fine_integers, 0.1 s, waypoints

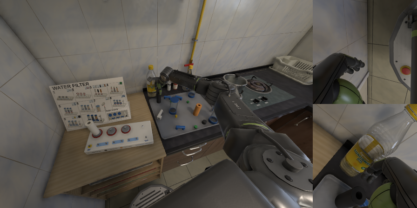R 674 -323 943, 0 -1 -100, 99 -12 0, 54, tips 15 12 125, 24 81 126, 6 81 125, -10 40 66, -21 39 60. L 28 257 487, -76 -24 -61, -39 -59 71, 96, tips 15 12 123, 21 -106 124, 4 -106 125, -13 -107 122, -28 -104 102. Base. Head -25 45. Camera 97 -35 1443, 64 -30 -71, -42 -91 0
67367,-32277,94328,23440,20850,-149,5368,1452,1242,12492,2351,8121,12572,602,8099,12493,-985,4004,6603,-2104,3898,5956,2796,25679,48717,22016,-9388,-9002,9600,1504,1205,12306,2109,-10569,12422,399,-10623,12529,-1253,-10689,12155,-2813,-10438,10221,0,0,0,-4357,7846

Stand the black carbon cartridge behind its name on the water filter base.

66914,-32066,92328,23442,20852,-146,5406,1459,1169,12444,2348,8115,12574,696,8194,12485,-990,4016,6563,-2154,3991,5840,2781,25660,48743,22007,-9393,-8992,9600,1504,1202,12308,2109,-10567,12423,399,-10620,12530,-1253,-10690,12154,-2812,-10437,10222,6,-14,-3,-4338,7847
